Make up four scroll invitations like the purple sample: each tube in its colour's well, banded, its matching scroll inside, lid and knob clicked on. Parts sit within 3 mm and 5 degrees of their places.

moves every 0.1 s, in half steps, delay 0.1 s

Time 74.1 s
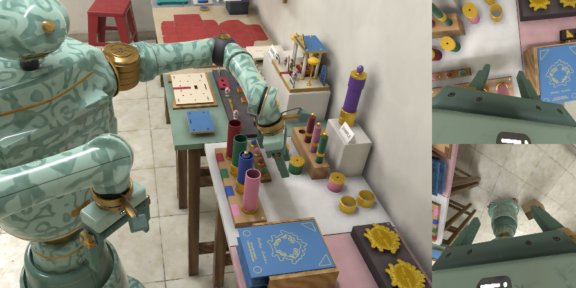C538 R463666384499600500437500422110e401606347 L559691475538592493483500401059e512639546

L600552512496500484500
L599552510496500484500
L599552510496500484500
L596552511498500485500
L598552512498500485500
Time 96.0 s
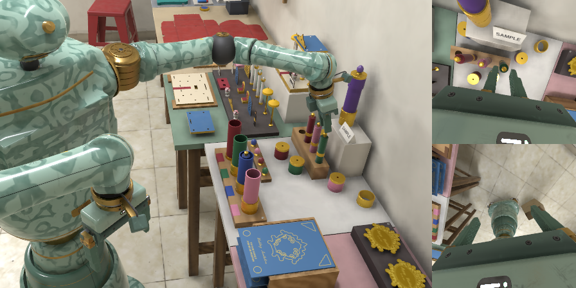C538 R463666384499600500437500422110e401606347 L592688520527596505517500402025e512638547

L504526499498500501500
L502530499
L500524500
L499514502
L499508502
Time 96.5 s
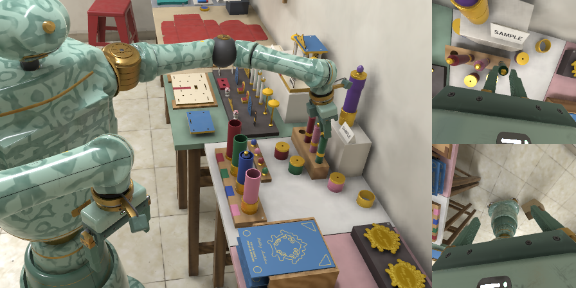C538 R463666384499600500437500422110e401606347 L593693519527596504517500402025e512639546

hold
hold
L498498499500500500475
hold
hold
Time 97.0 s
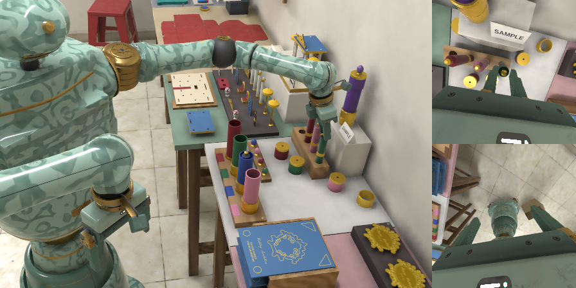C538 R463666384499600500437500422110e401606347 L593694519527596504517500402018e512640546

hold
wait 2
L500472500
L498444499
L494420500
L484414500
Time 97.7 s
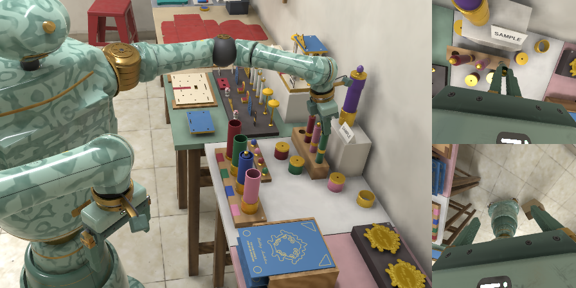C538 R463666384499600500437500422110e401606347 L593689519527596504517499402011e512638546

L457424497
L429440494
L407448492
L397452491
L393454490
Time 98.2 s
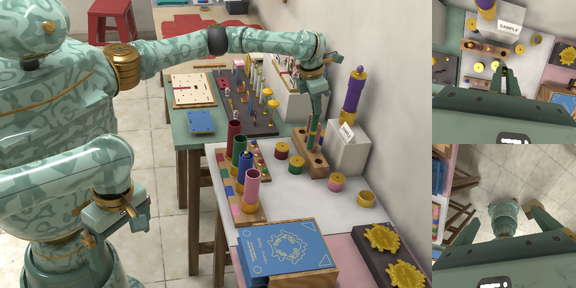C538 R463666384499600500437500422110e401606347 L580671518528596504517500402011e507634555

L392454488
L392454488
L393454490
L393454490
L395456491
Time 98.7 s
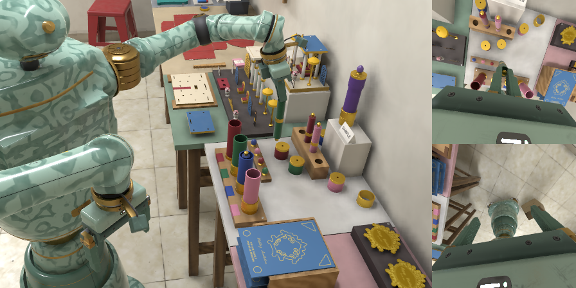C538 R463666384499600501437500422110e401606347 L552658515528596504517499401011e496631566

L405460491
L420470491
L440494492
L458518495e489506511
L478522498e492510508
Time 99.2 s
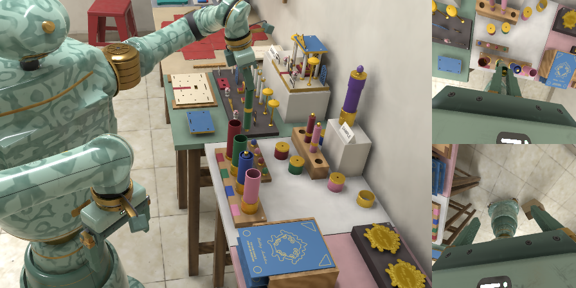C538 R463666384499600500437500422110e401606347 L530650512527596504517500401011e492630570

L492516500
hold
L498502499
hold
hold
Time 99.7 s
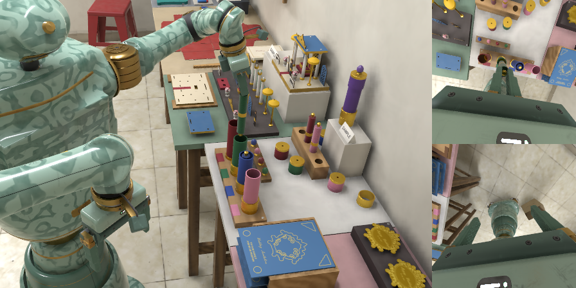C538 R463666384499600500437500422110e401606347 L527654512526596504517500401011e490631571

hold
L501518498
L501538496502500501500
L501560496
L500576500
L499584502
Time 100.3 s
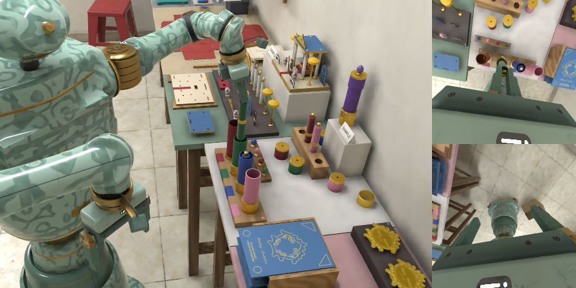C538 R463666384499600500437500422110e401606347 L528662511526596506517501402011e489632572

L498586501
L498588499
L498584499e493512504
L498568501
L498548501
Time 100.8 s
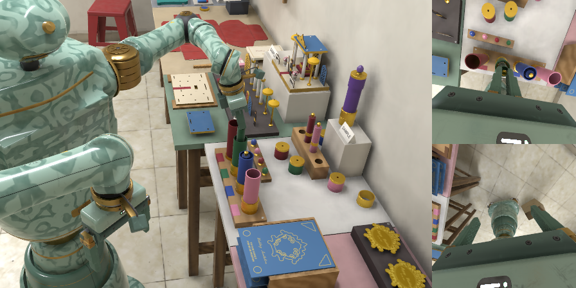C538 R463666384499600500437500422110e401607347 L528684512526596506517501402011e485634575

L498528501
L498514499
L500506500
L500502500
hold
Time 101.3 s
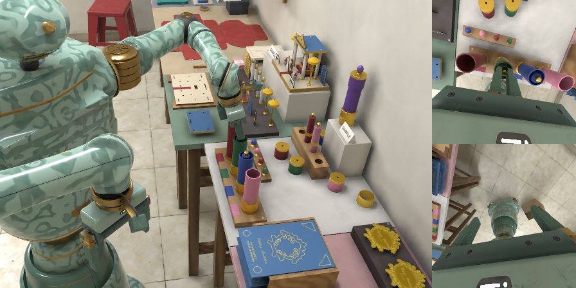C538 R463666384499600500437500422110e401607347 L528692512526596505517501402011e485635575

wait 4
L500500500
L500502500
L500504500
L498504499500500500514
hold
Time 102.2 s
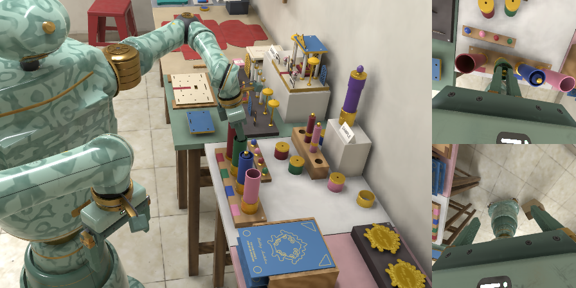C538 R463666384499600500437500422110e401607347 L528693512526596505517501402011e485635575

hold
hold
L500498500
L499488502
L499478502500500500511
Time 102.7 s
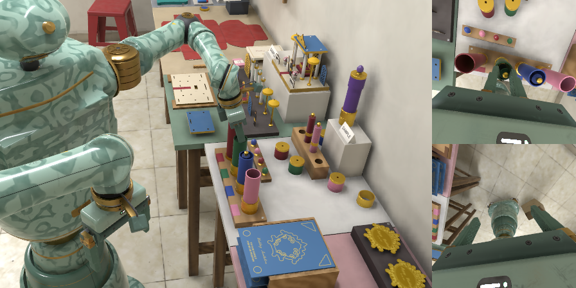C538 R463666384499600500437500422110e401607347 L528693512526596505517501402025e485635575

L498476499
L498480499
L500488500
hold
hold
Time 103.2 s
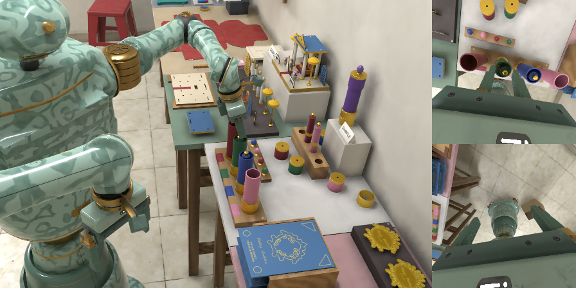C538 R463666384499600500437500422110e401607347 L528688512526596505517501402036e485634575

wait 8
L499508498500500500495
L495514497500500500489
L495518495
L495516495
L497512497
